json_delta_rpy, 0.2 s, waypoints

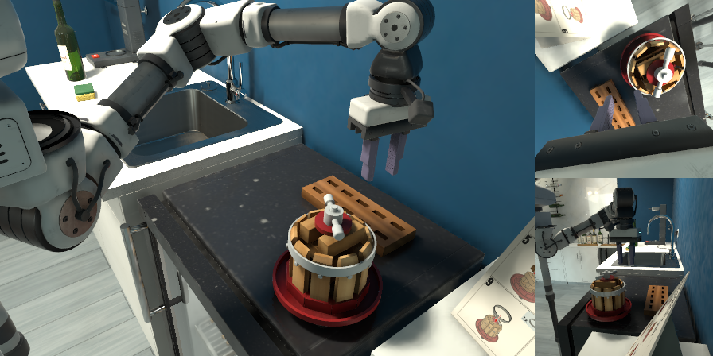R 673 -222 235, 1 -1 -100, -94 33 -1, 36. Base. Camera 175 -510 568, 56 63 -54, 75 -67 0

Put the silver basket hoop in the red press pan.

{"arm": {"position": {"x": 30.6, "y": 3.3, "z": 31.2}, "rotation": {"roll": -0.3, "pitch": 0.0, "yaw": 0.0}, "grip": 0.63}, "base": {"forward": 0.2, "left": -0.6, "turn_left": 0.0}}
